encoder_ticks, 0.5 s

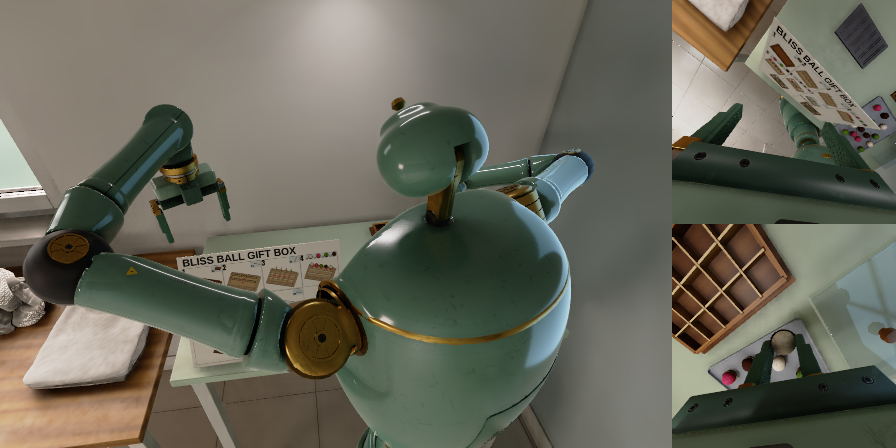R joints 58 87 -77 118 -127 84 59, 324 -430 116, -1 0 -100, -77 -63 0, 31. L joints 137 51 -112 101 160 -121 88, 425 277 433, 0 0 -100, 0 -100 0, 110. Torso joints 415. Base. Camera -248 383 891, 66 -44 -61, -58 -81 -3
2710,3042,1168,3391,607,3004,2720,31,3610,2624,774,3192,3863,673,3050,110,415,0,0,2048

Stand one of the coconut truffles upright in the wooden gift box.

2825,2888,1137,3039,647,3065,2647,28,3611,2624,774,3192,3864,673,3050,110,415,0,0,2048
